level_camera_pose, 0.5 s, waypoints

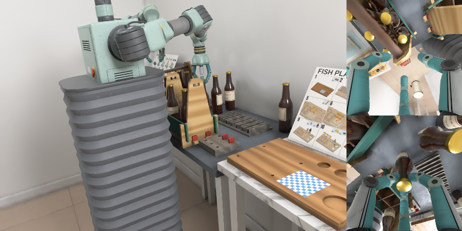R 119 325 1496, 0 100 0, 83 0 -56, 22, tips 0 -18 146, 15 9 146, -17 10 146. L -107 190 1568, 1 100 -2, 45 -3 -89, 63, tips 0 39 147, 34 -20 147, -34 -20 147. Base. Camera 538, -4 31 95, 99 11 0
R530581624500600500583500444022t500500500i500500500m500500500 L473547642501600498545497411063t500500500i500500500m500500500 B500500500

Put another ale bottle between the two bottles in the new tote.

R529566617500600500583500444006t500525486i470482477m530483478 L473547642501600498545497411062t500501500i500499500m499500500
